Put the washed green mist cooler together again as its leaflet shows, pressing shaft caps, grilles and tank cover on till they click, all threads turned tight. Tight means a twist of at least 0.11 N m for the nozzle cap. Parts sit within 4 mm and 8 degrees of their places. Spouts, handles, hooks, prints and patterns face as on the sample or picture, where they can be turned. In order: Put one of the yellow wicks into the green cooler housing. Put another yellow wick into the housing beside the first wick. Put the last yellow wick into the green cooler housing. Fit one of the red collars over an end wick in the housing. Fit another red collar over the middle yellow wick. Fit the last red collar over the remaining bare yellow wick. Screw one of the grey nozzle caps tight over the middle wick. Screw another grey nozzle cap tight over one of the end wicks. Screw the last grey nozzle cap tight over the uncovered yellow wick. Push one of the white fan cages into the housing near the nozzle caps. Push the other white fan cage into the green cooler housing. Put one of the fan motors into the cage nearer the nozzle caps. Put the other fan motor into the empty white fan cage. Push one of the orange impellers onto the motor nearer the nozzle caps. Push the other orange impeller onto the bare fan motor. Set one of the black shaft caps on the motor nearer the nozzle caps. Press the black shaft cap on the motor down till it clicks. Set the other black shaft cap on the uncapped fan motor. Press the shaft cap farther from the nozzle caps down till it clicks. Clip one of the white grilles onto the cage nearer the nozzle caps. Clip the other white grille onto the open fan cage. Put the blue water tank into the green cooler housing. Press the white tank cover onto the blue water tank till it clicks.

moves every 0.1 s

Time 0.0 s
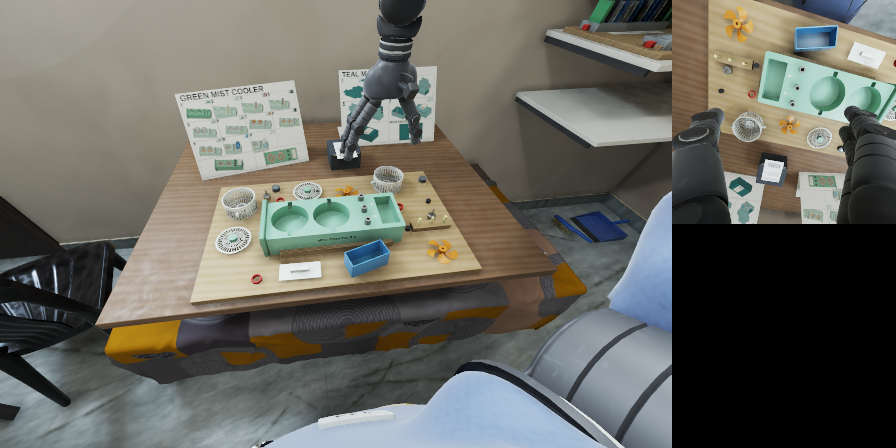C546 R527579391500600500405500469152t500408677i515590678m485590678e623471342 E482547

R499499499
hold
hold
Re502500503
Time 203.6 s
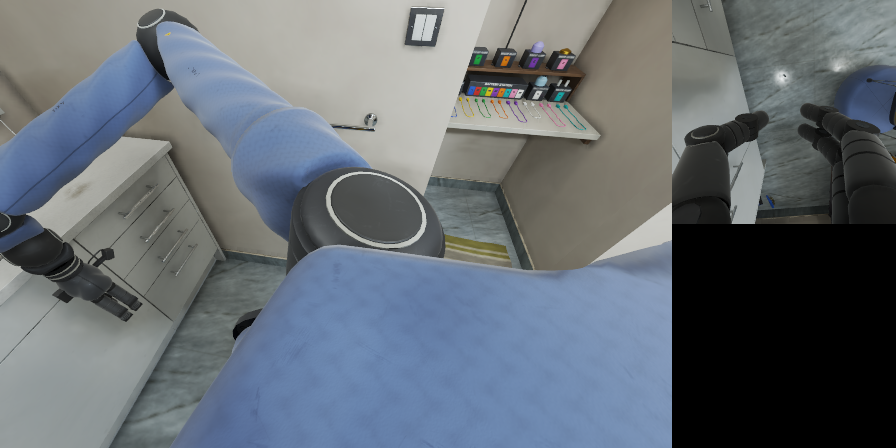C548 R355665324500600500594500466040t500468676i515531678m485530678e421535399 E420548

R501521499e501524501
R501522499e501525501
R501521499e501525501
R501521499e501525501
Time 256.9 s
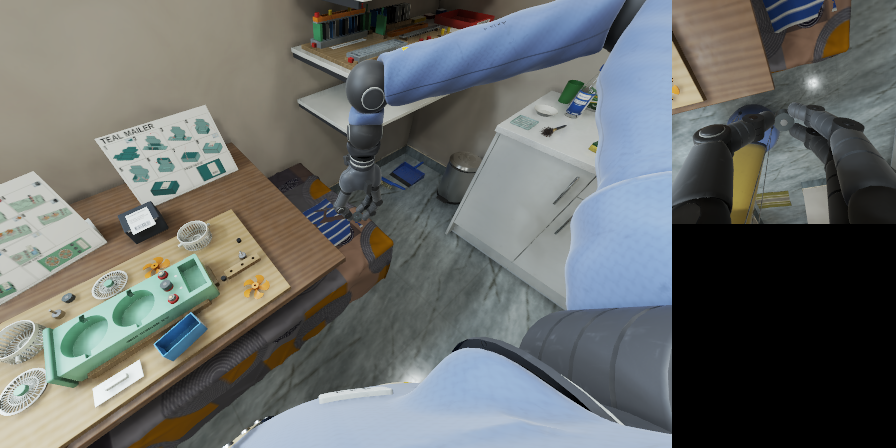C550 R513641379499600500593501538017t500477676i515514678m485518678e613520373 E482550

B498539550
B497547560
B497552567
B497556572
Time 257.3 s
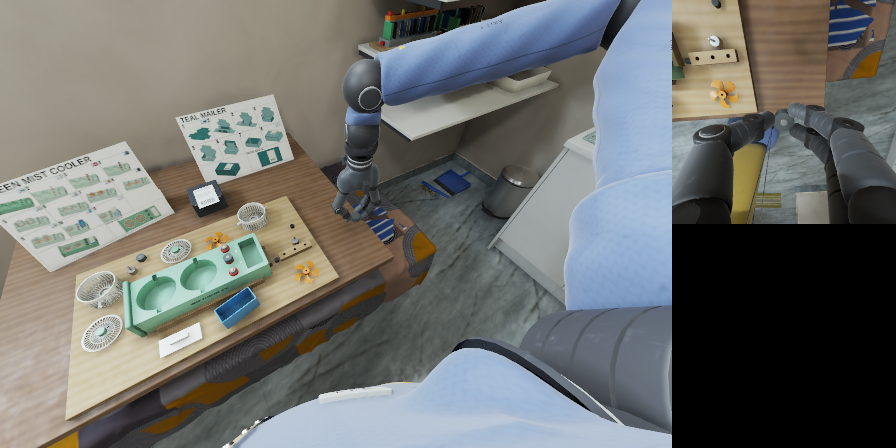C550 R513640379500600500593500538017t500477676i515514678m485518678e615520373 E482550

B496557574
B496557574
B497554570
B497550564
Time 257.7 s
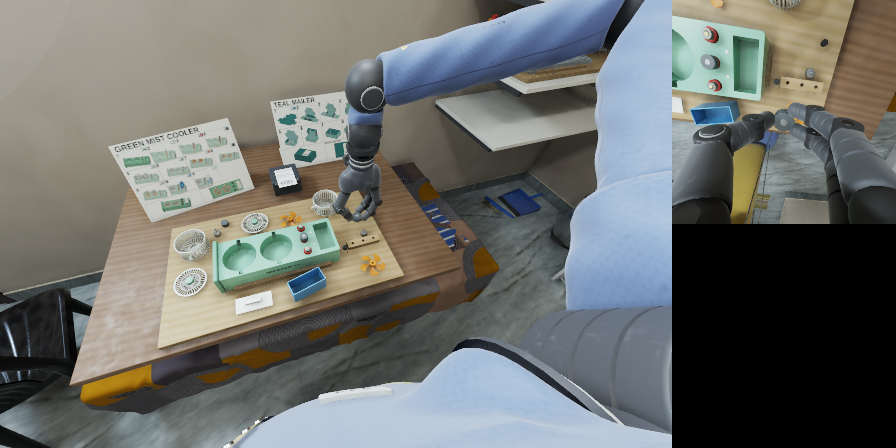C550 R514640379500600500593500538017t500477676i515514678m485518678e616520373 E482550

B498542554
B499533544
B499524531
B499513516
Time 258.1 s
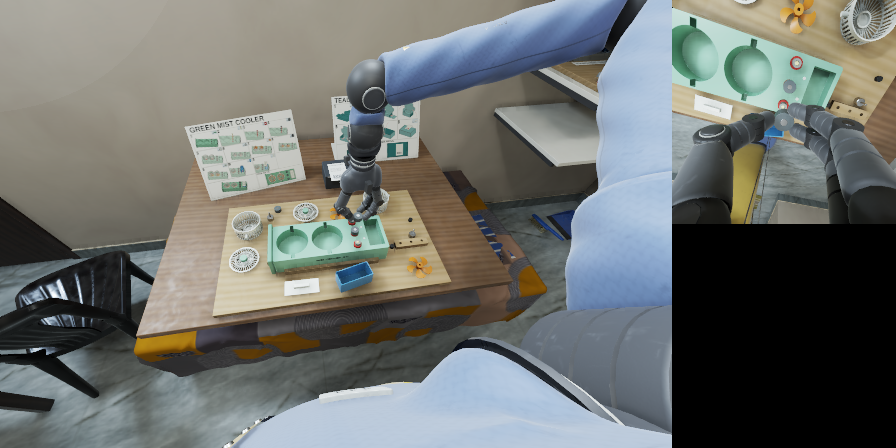C550 R516640379501600500593499538017t500477676i515514678m485518678e619520373 E482550

hold
hold
hold
hold
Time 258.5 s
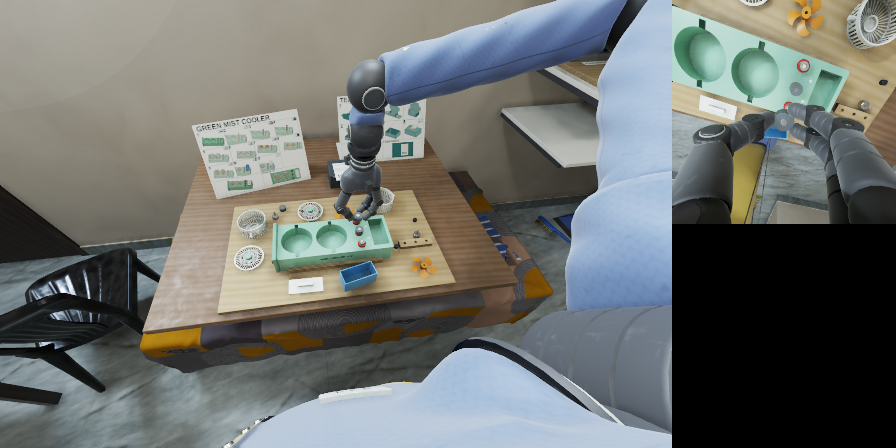C550 R514640379500600500593500538017t500477676i515514678m485518678e616520373 E482550

hold
hold
hold
hold
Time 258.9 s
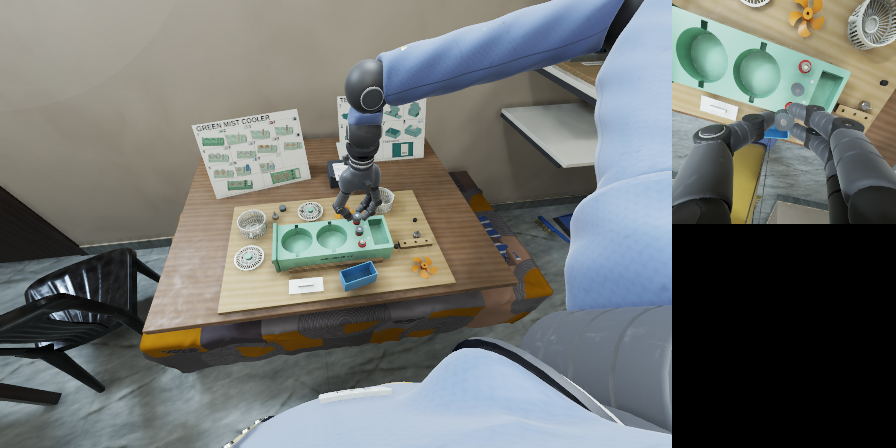C550 R514640379500600500593500538017t500477676i515514678m485518678e616520373 E482550

R501503498
R502508496500499500500
R505516494500496500500
R508523493500493500500
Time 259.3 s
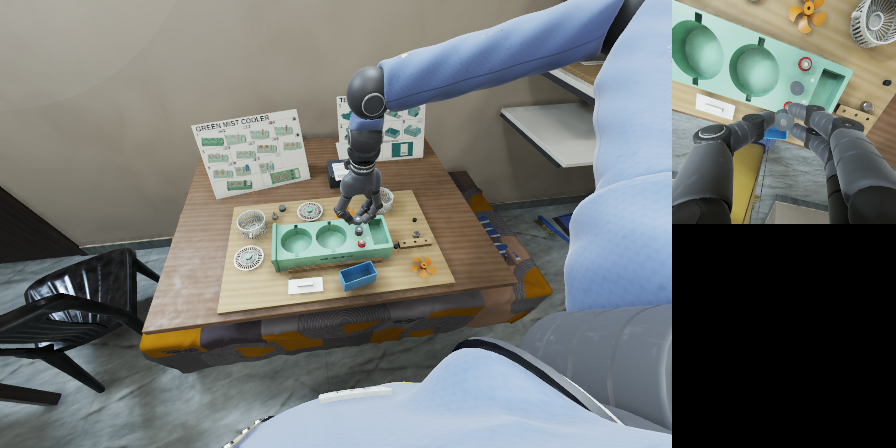C550 R515644378500600500591500540017t500477676i515514678m485518678e617523374 E482550

R510529492500491500500
R509532492500491500500e508518500
R506528494500492500500
R502521496500494500500m500492497
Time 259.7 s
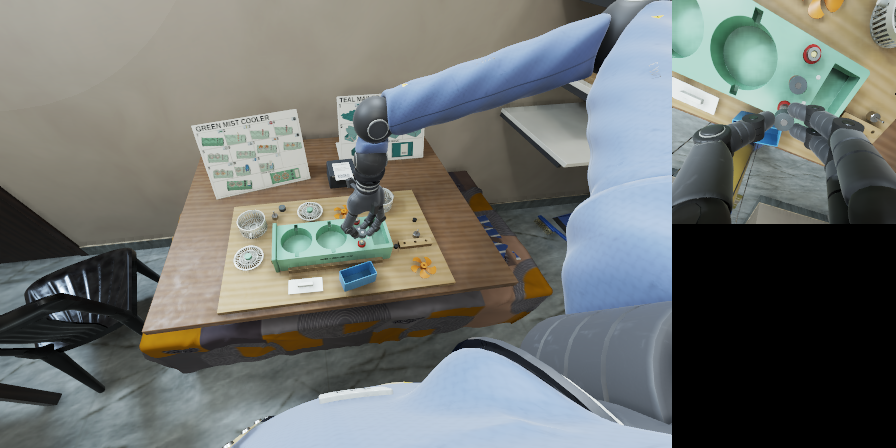C550 R519658376500600500586500552017t500477676i515514678m485518678e618530374 E482550

R500514498t500506498
R499508499501499500500
R499502499
hold
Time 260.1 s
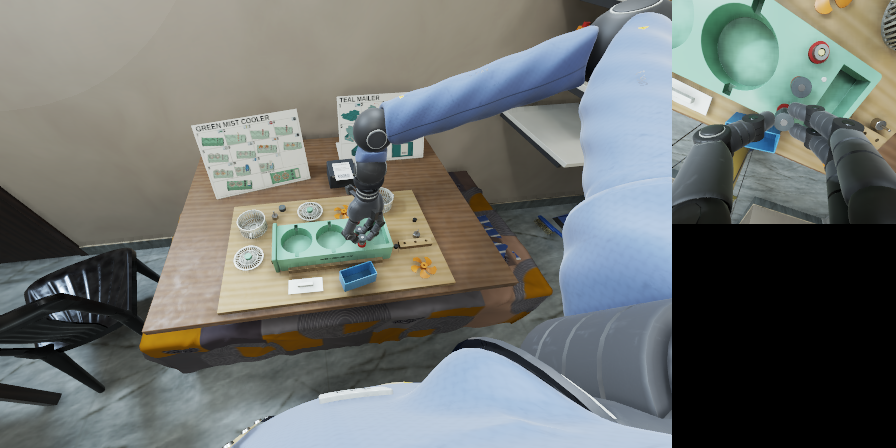C550 R519662375500600500584500554017t500477676i515514678m485518678e618533375 E482550

R499498499500500500500
R499499499
hold
hold
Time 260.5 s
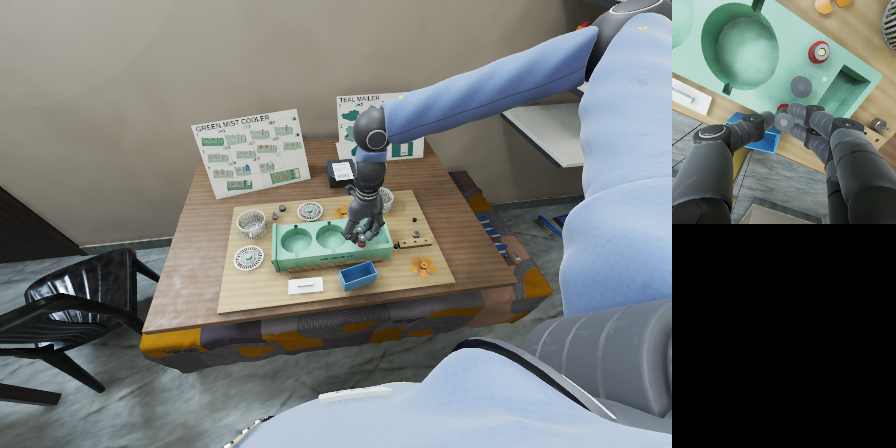C550 R519662375500600500584500554017t500477676i515514678m485518678e618533375 E482550

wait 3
R498498498
hold
R499498498
hold
hold
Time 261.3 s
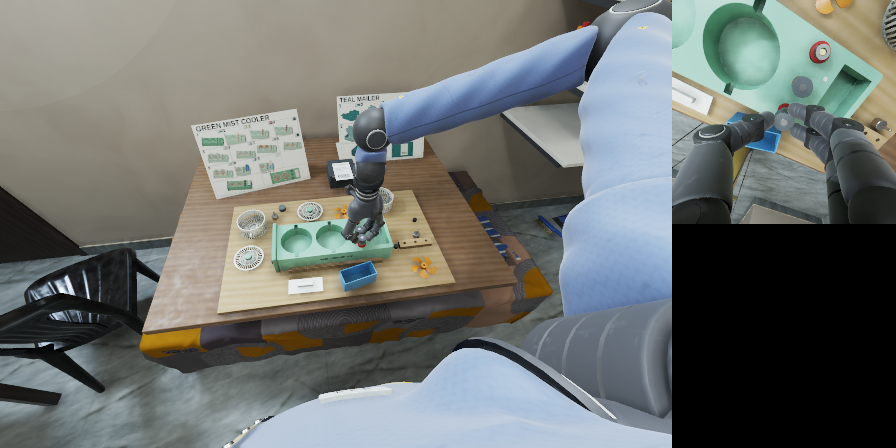C550 R519662375500600500584500554017t500477676i515514678m485518678e617533375 E482550

R500501499
R501504499
R501506499
R500506499
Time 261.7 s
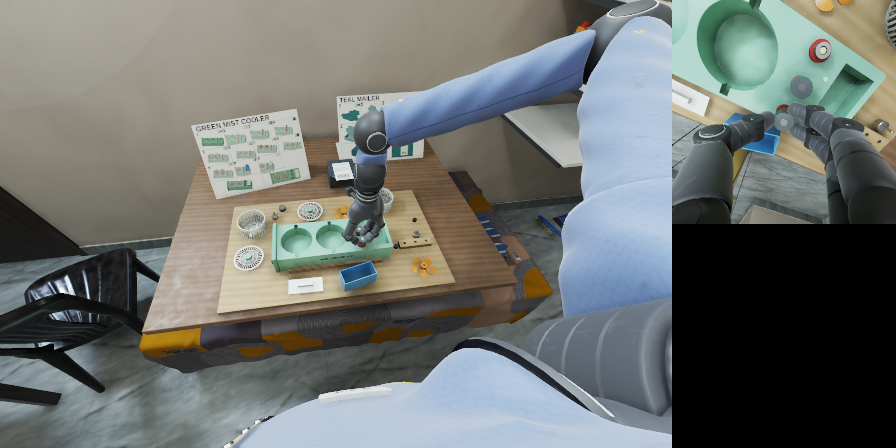C550 R520664375500600500584500554017t500477676i515514678m485518678e618534375 E482550

R499504498
R499503498
Rt500507498m500492497
Rt500508498i500496499m500491497
Rt500509497i500495498
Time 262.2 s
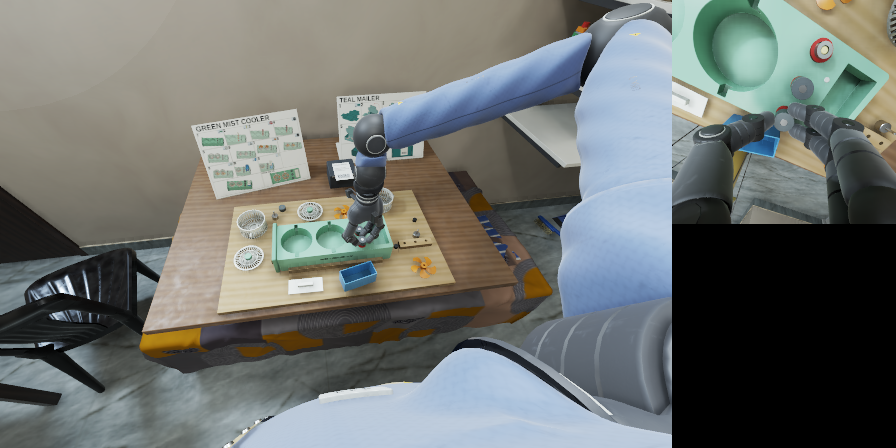C550 R519666375500600500584500554016t500477676i515514678m485518677e617535376 E482550

Rt500510497i500494498m500490496
R499501498500501500500
R500501498500511500500
R500500498500523500500e505503498
R500500498500534500500
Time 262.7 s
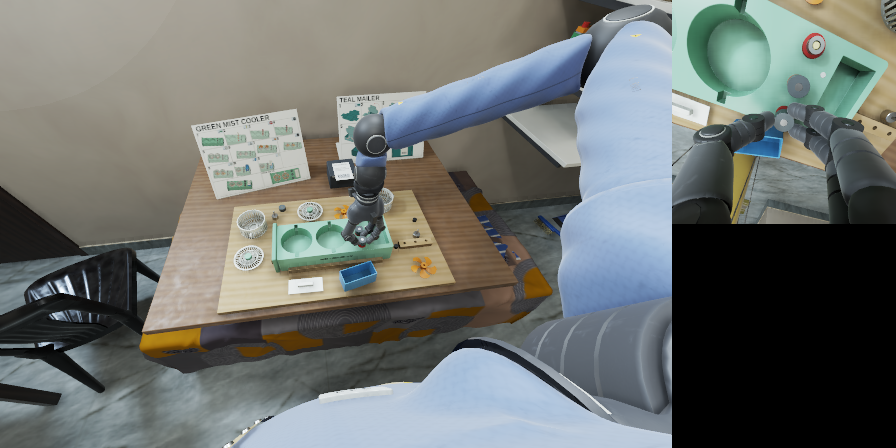C550 R520666375500600500590500544016t500477676i515513677m485517677e618536375 E482550

R500500498500543500500
R500501498500548500500e504506499
R500501497500549500500
R500500497500549500500
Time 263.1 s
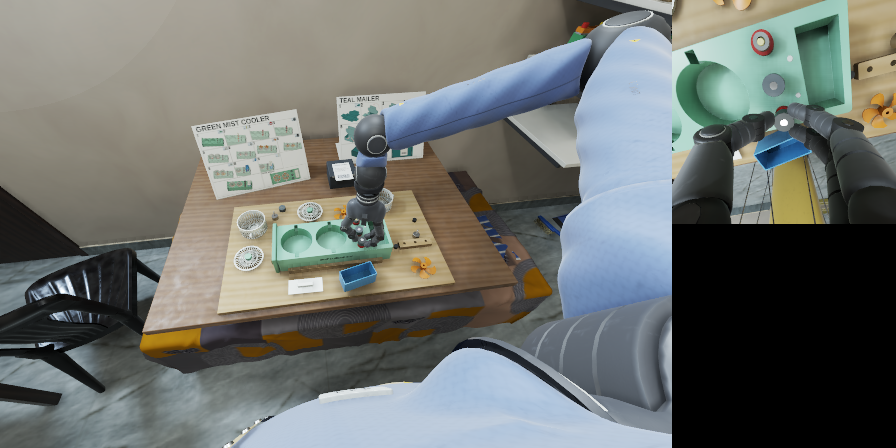C550 R520666375500600500596500473016t500477676i515514677m485518677e619538375 E482550

R500500497500549500500e503506498
R500501497500549500500
R499500497500548500500
R499500497500549500500
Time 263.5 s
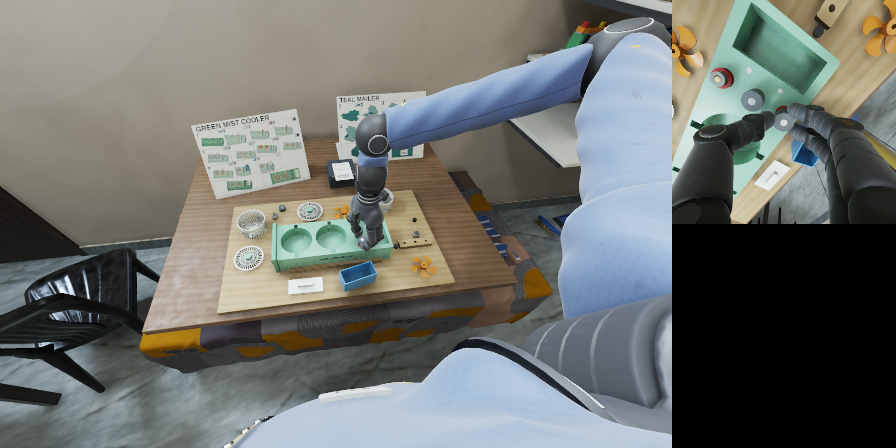C550 R520666375500600500554500416016t500477676i515514677m485517677e620540375 E482550

R499501497500549500500e501506499
R499501497500548499500
R498500497500548499500
R498500497500549500500e505508498
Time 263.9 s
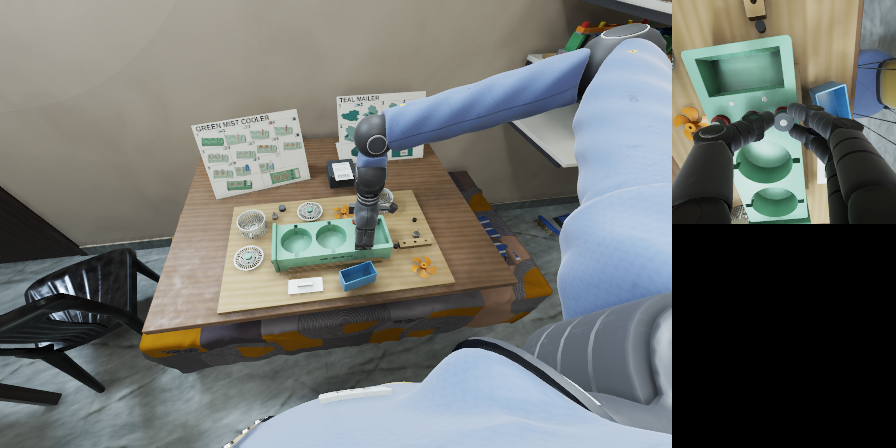C550 R520666375500600500486500401016t500477676i515513677m485517676e620542375 E482550

R498501497500549500500
R498500498500549500500e503505499
R498500498500549500500i500496499m500491498
R498501498500549500500e502504499
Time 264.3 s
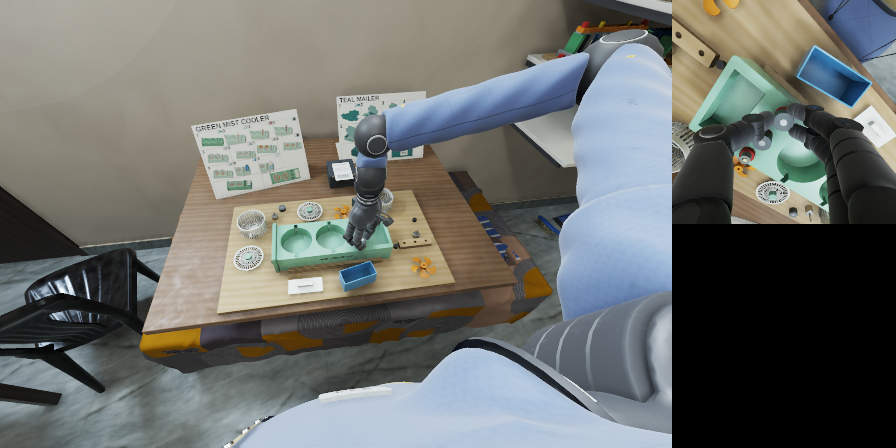C549 R520666374500600500424500436016t500477676i515513677m485517677e620544375 E482550

R498501498500549500500
R498500498500548500500
R498500499500548500500e502506499
R498501499500549500500
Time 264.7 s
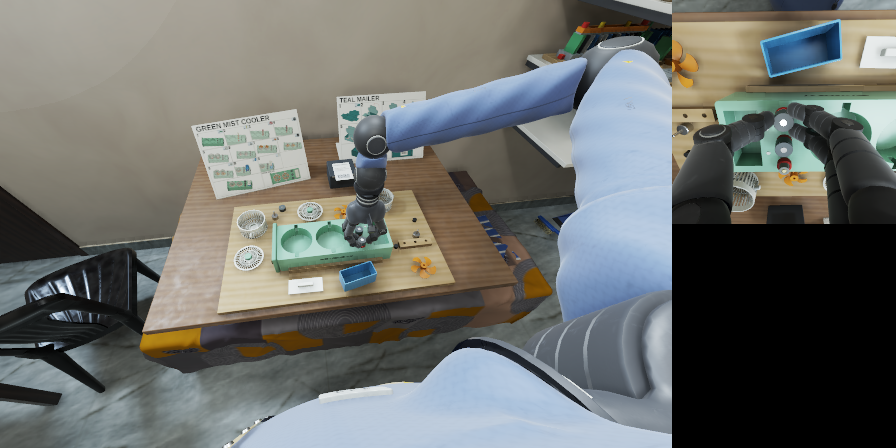C550 R519667374500600500400500502016t500477676i515513678m485517677e621546375 E482550

R498501499500549500500
R499501499500548500500
R499501499500549500500
R499501499501549500500
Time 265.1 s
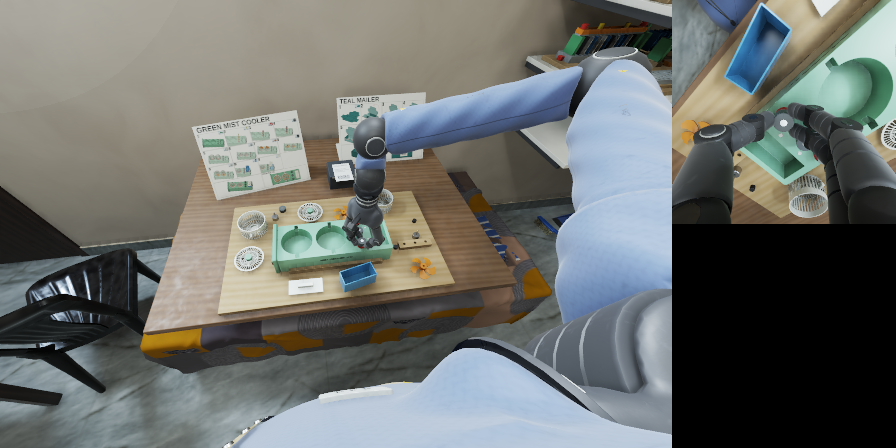C549 R519667375500600500427500568016t500477676i515513678m485517677e622550374 E482550

R499501499501548500500
R499500499500536500500
R499500499500517500500
hold
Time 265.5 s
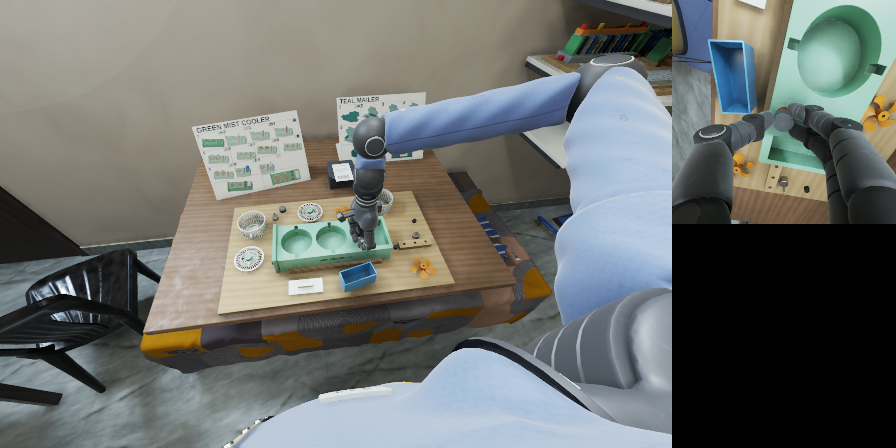C550 R519667375500600500469500595016t500477676i515513678m485517677e622552374 E482550

hold
Rt500507498i500497499m500494498e502498499
R500500498500499500500t500502499i500499499m500498499
R500500498500498500500t500499500i500501500m500501500
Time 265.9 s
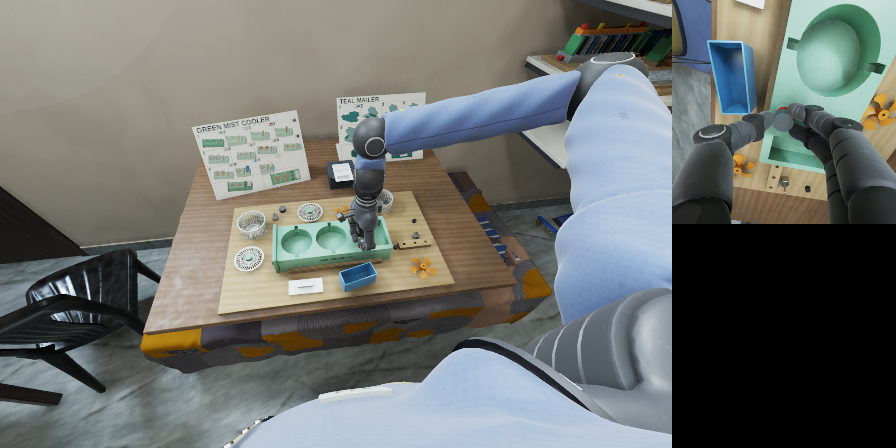C549 R519667375500600501469499595017t500476676i515513678m485518677e622551374 E482550

R500499498t500498500i500502500m500502500
R500495498500499500500t500498500i500502500
R501490497500499500500e498474499
R501487497500499500500e497467500
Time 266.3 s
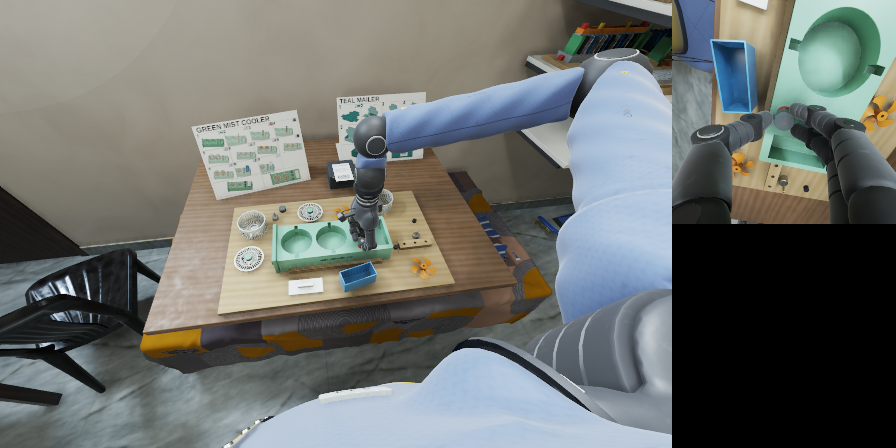C550 R519665374500600500467499594022t500474676i515517678m485520678e621547374 E482550

R501484497500497500500t500502500e501473498
R500488498500488500500t500503500e502486498
R501498498499477499500i500505500m500501500e503499499
R501499500500466500500t500501500i500506500m500502500
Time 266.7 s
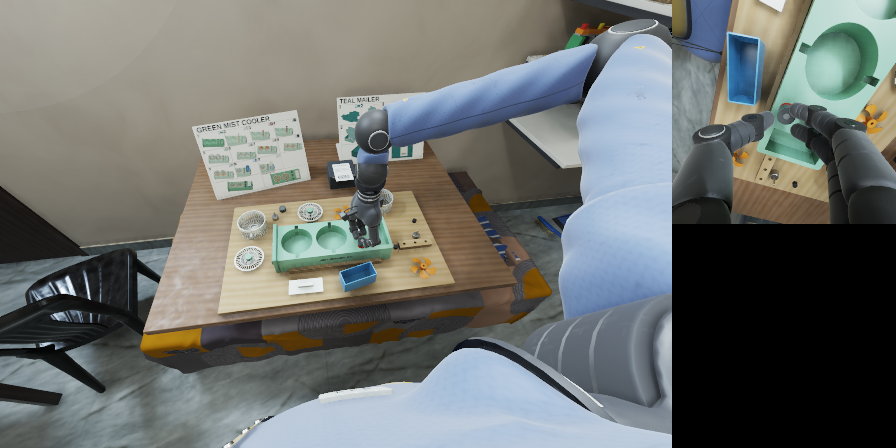C549 R520662374500600500450500587020t500476676i515517678m485520677e621540374 E482550

R501500500500458500500e503498498
R500499500500454500500
R499498500500453500500
R499498499500453500500e501496499
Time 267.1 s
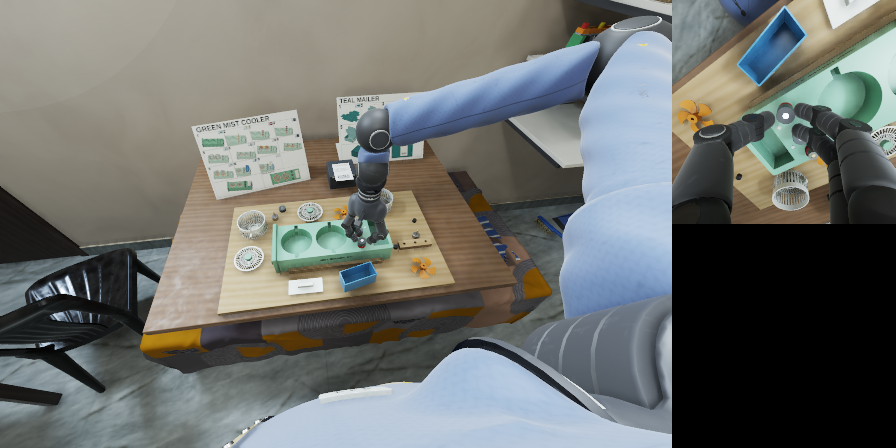C550 R520662374500600500407500537023t500477676i515522678m485522678e621539374 E482550

R500498500500454499500
R499498501500453499500
R499499500500453500500e502497499
R499499500500452500500
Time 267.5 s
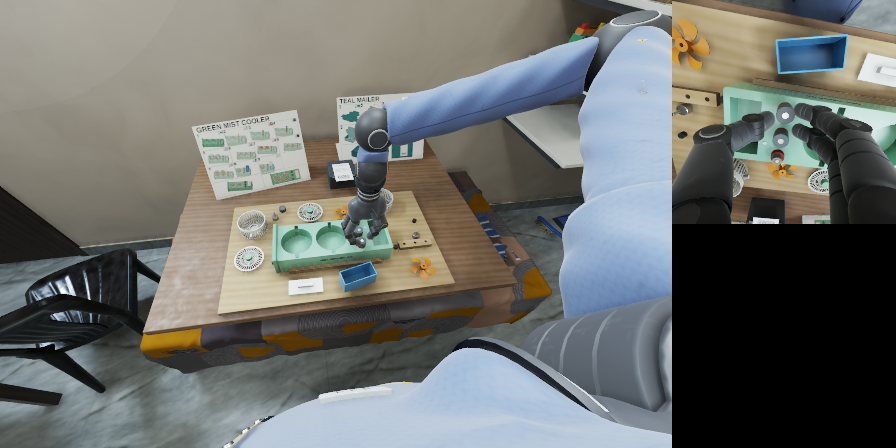C550 R520663375500600500405500468023t500477676i515522678m485522678e620537374 E482550

R499499500500452500500e502496499
R499499499500451500500
R498498500501452500500e499496500
R497498500501452500500
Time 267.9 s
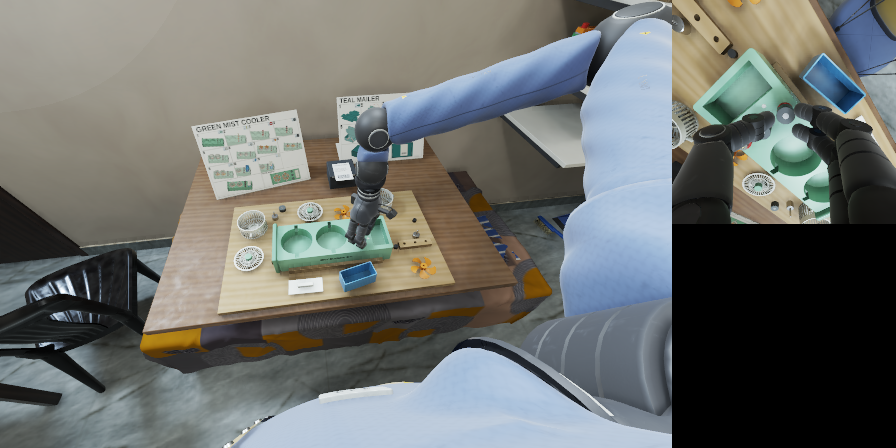C550 R520662375500600500443500418023t500477676i515522678m485522678e619534375 E482550

R498499499500452500500
R499500498500453500500
R498498499500453500500
R498498498500452500500
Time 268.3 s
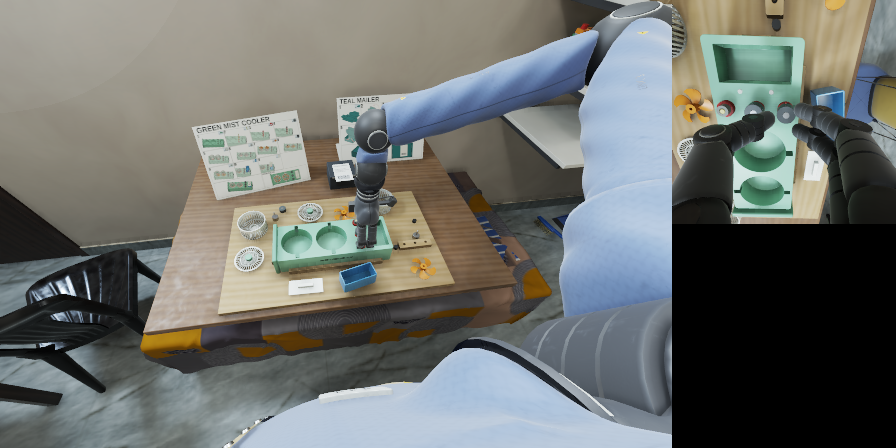C550 R519663376500600500519500402023t500477676i515522678m485522678e618535375 E482550

R498499498500451500500
R498499498500451500500
R498498498500452500500e498495500
R498498497501452500500
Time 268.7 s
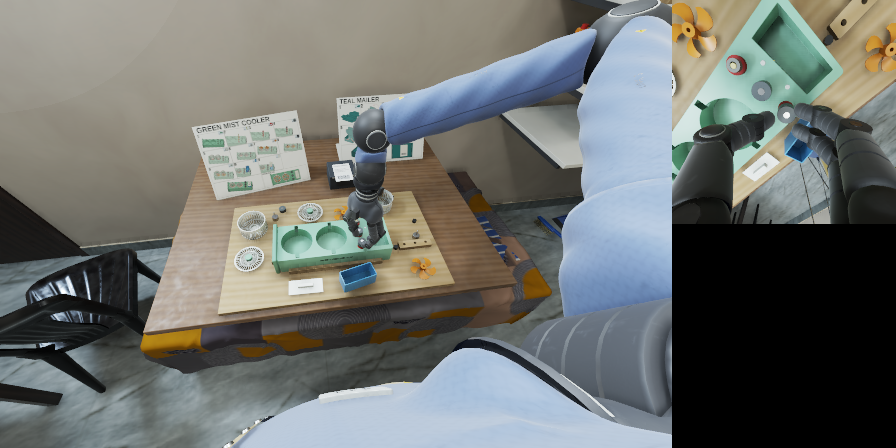C550 R519663375500600500580500440023t500477676i515522678m485522678e617533375 E482550

R498498497501452500500
R499499498500452500500e501496499
R500499498500451500500
R500498498500451500500
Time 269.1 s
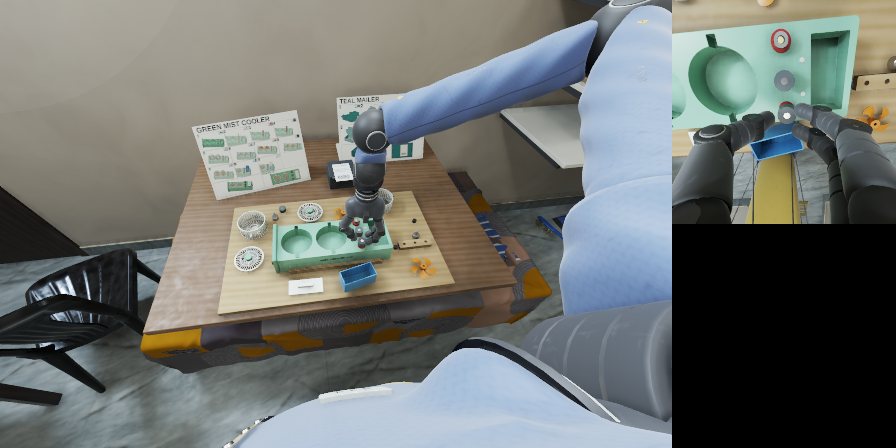C550 R519663375500600500600500509023t500477676i515522678m485522678e616531375 E482550

R500499497500451500500e500496499
R500499497500457500500
R499498498500476500500
R499498499500492500500
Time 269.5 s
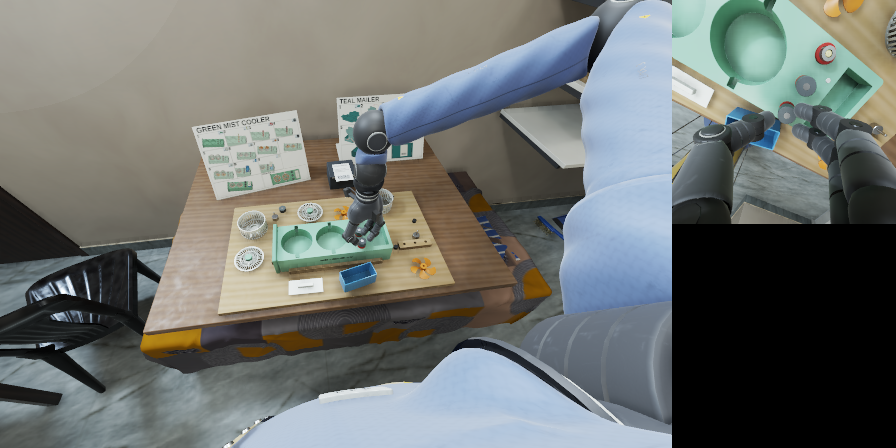C550 R519663374500600500579500562023t500477676i515522678m485522678e616529375 E482550

hold
hold
hold
Rt500504500i500496500m500496500
hold
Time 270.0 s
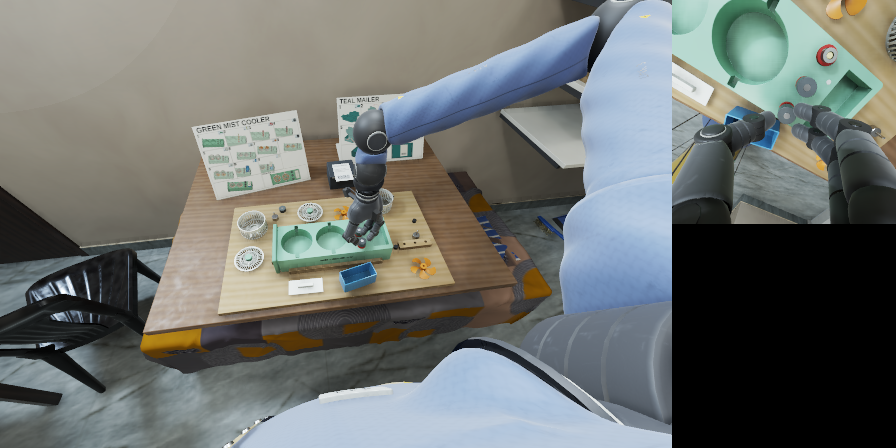C550 R519663374500600500578500563020t500478676i515521678m485520678e616529375 E482550

R499499499500501500500t500504500i500496500
R499500499t500504500i500496500m500496500
Rt500504500i500496500
R500500499501501500500t500502500i500498500m500499500
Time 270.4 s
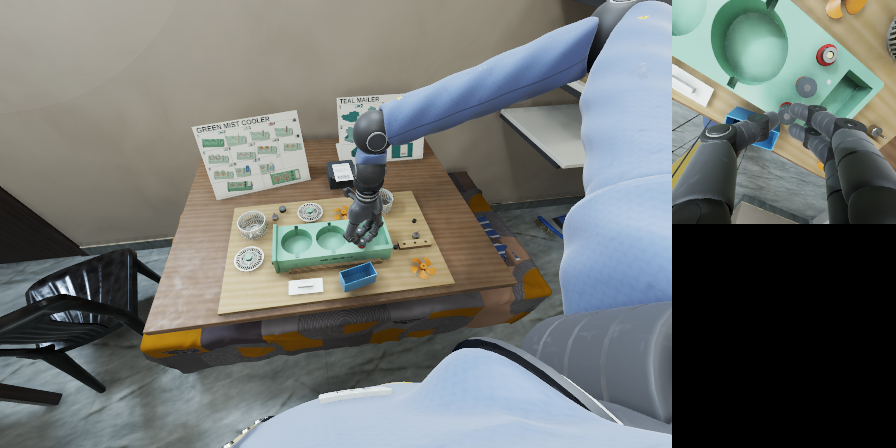C550 R519663374500600500579500562010t500483676i515516678m485516678e616529375 E482550

R500503499t500511496i500491497m500492497
R499505498500503500500t500502499i500498499m500498499
R499504498500512500500t500505498i500495498m500496499
R498503498500523500500
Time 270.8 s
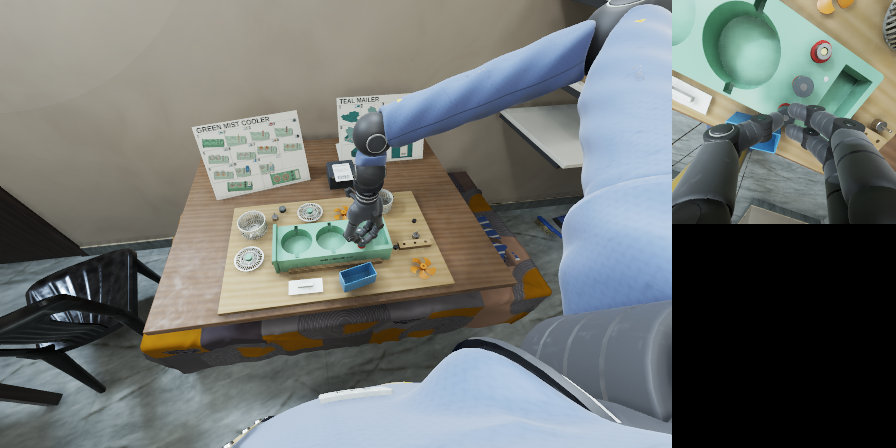C550 R519664375500600501586500551002t500489674i515514677m485512675e616531376 E482550

R498502498499535500500t500503499i500495499m500498501e501506500
R498502499499545500500t500503499i500494498m500497500
R498503499500549501500t500504499
R499503499501550501500t500504498i500493497m500496499e506509498
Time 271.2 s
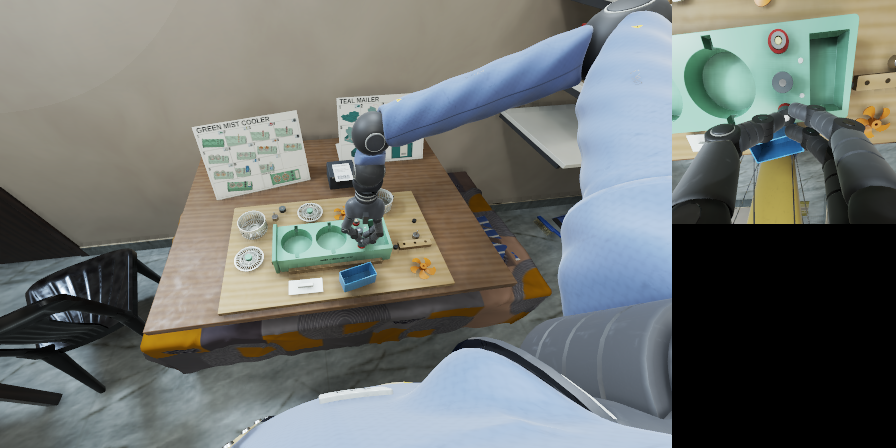C549 R519664375500600500599500488001t500490674i515515677m485512675e616533376 E482550

R499503499500550500500t500505498i500492497m500496499
R499503499500549500500t500504498i500493497
R499502498500550501500t500502499m500500501e508509497
R500502498500550501500t500501500i500493498
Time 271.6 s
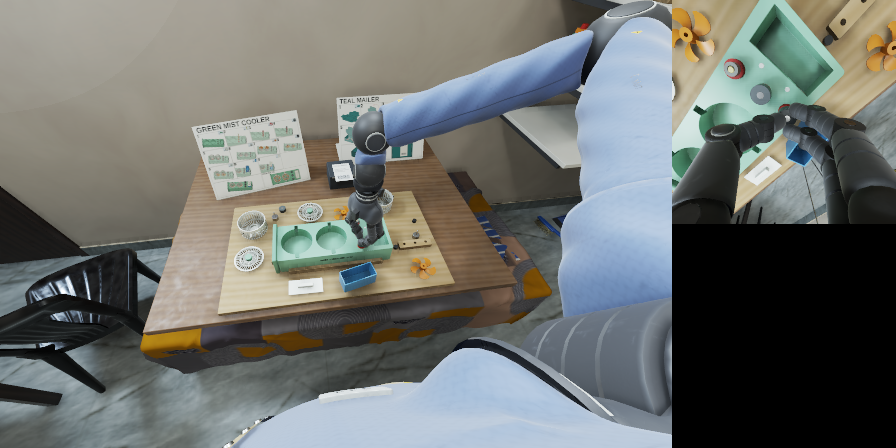C550 R519664376500600500566500425000t500491673i515515677m485509675e617534376 E482550

R500502498500550500500i500494498
R499502498500550500500e504508499
R499502498500550500500t500499500m500502501
R499502498500549501500i500495498m500503501e506507497
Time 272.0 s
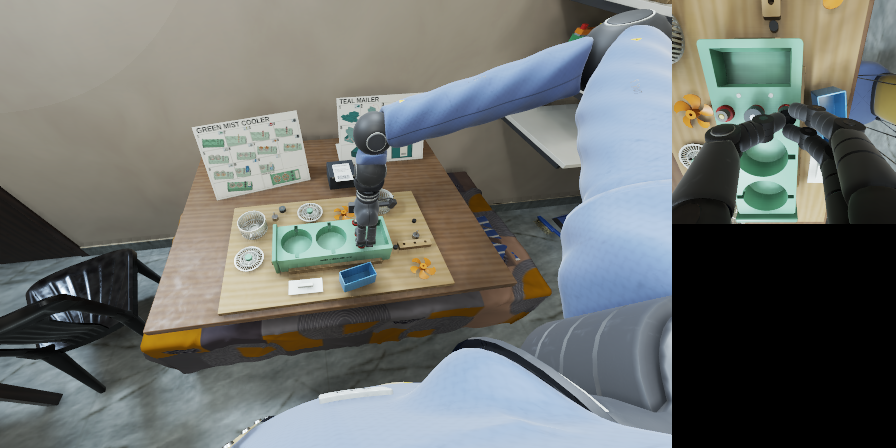C549 R520664376500600500498500400000t500490673i515515677m485509675e618537375 E482550

R499502498500549501500t500498501i500496499
R499502498500549500500t500500501i500496499
R499501498500549500500t500502499i500495498m500502501e502507499
R499501499500548500500t500503499i500494499m500501502
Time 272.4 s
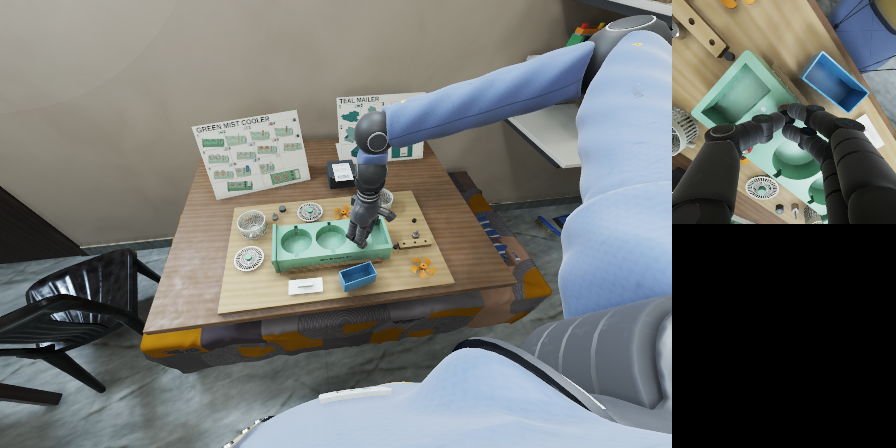C549 R520665375500600500433500426000t500490674i515514677m485508674e620539375 E482550

R499501499501548500500
R499501499501548500500t500502500i500495499m500502502e506506498
R499502499500548500500t500501500i500496499m500503502
R500502499500548500500t500499500i500498499m500505502
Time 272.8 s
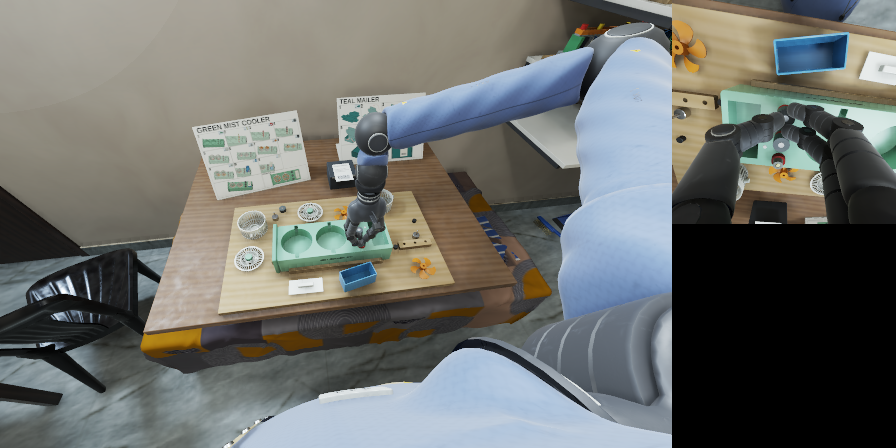C549 R520665375500600499401500488000t500490675i515513677m485507675e621541375 E482550

R500502499501548500500t500498501i500499500m500506503e505505498
R500502499501548500500t500497501
R500502499500548500500i500499500
R500502499500547500500t500497501e501505499
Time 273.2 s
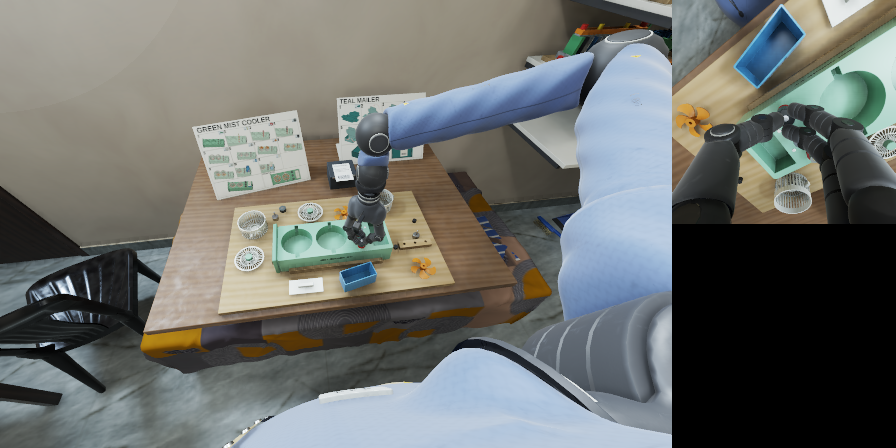C549 R520665375499600500416499555000t500489675i515513678m485508675e622543374 E482550

R500502498500547499500i500500501m500506503
R499502498500548499500t500497501
R500501498500545500500e503506498
R500498499500528500500m500506503
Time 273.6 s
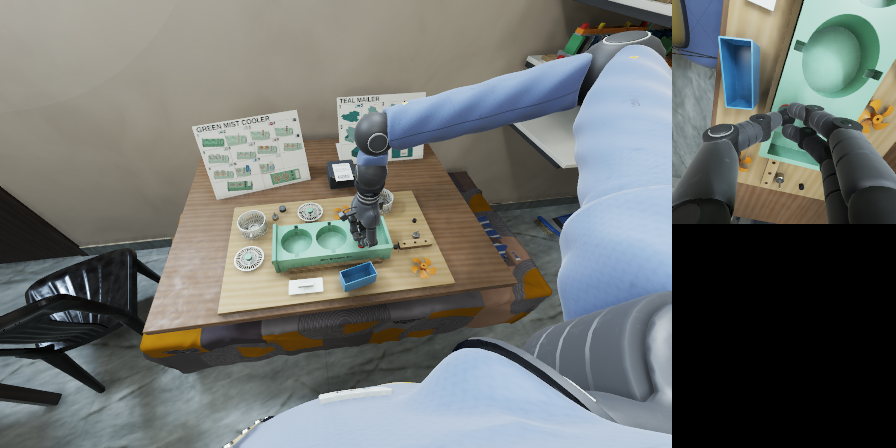C549 R520663374500600500467500594003t500486676i515514679m485508675e622543374 E482550

R501494499500509500500t500499501i500500499e499488499
R500494499500491500500t500498501i500500499m500506503e497482500
R500496498500477500500e500488499
R500499498500465500500e500495499
